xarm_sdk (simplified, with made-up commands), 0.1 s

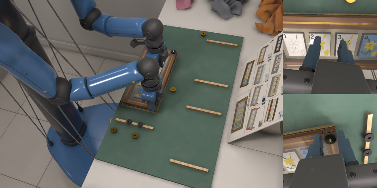R 447 -22 62, 0 0 -100, 0 -100 0, 31. L 417 134 91, 0 0 -100, -17 -99 0, 35. Base. Camera 724 -620 1074, -27 51 -82, 94 33 -11
right.set_servo_cartesian([447.1, -21.7, 62.2, 179.8, 0.1, -0.1])
right.set_gripper_position(279)
left.set_servo_cartesian([416.9, 133.9, 90.7, -179.9, 0.0, -9.7])
left.set_gripper_position(312)
base.move(0.0, 0.0, 0.0)

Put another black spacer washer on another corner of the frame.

right.set_servo_cartesian([447.2, -22.7, 65.0, 179.8, 0.1, -0.1])
right.set_gripper_position(294)
left.set_servo_cartesian([417.0, 133.9, 90.7, -179.9, 0.0, -9.7])
base.move(-0.1, -0.1, 0.0)
